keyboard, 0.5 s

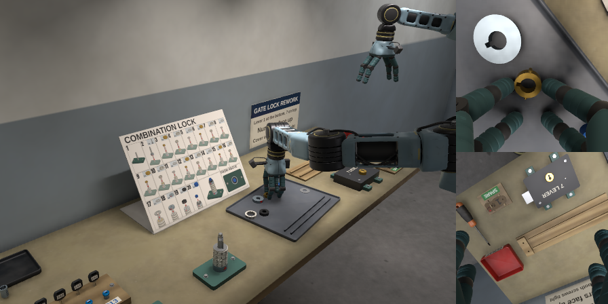R 553 281 1377, 0 100 0, -95 0 -30, 112, tips 19 -66 131, 19 66 131, -19 66 131, -19 -66 131. L 170 641 1159, -1 100 0, -14 0 99, 24, tips 19 16 131, 19 -24 132, -19 -17 131, -19 17 131. Base. Camera 660, 1 39 92, 100 -2 0

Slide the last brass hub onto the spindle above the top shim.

L> a26 r57 s58 q8 x19 thumb 0 -11 -4 index 0 9 -4 middle 0 14 -5 ring 0 -15 -6
